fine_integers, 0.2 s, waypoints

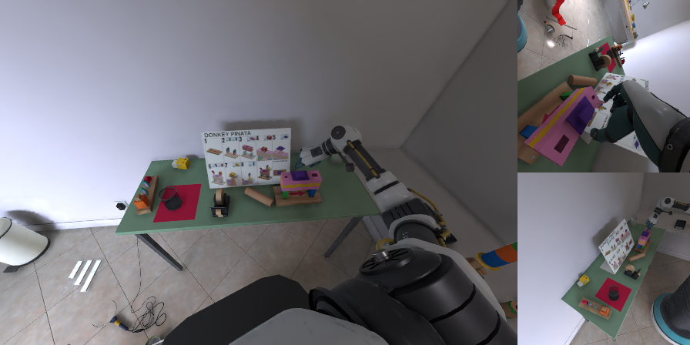R 481 -453 229, 42 -8 -91, 19 98 0, 42, tips 15 7 124, 15 86 125, 6 44 74, -10 41 64, -22 40 58. Base. Head -25 46. Camera 64 -40 769, 63 -29 -72, -42 -91 0
48145,-45268,22900,2541,26933,-549,4229,1512,748,12428,1507,8591,12500,618,4363,7352,-990,4074,6450,-2187,3958,5807,0,0,0,-4351,8030

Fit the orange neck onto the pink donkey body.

48164,-45256,22862,2562,26936,-550,4236,1508,762,12430,1512,8588,12498,619,4352,7432,-990,3974,6577,-2089,3962,5894,-3,1,-2,-4344,8033
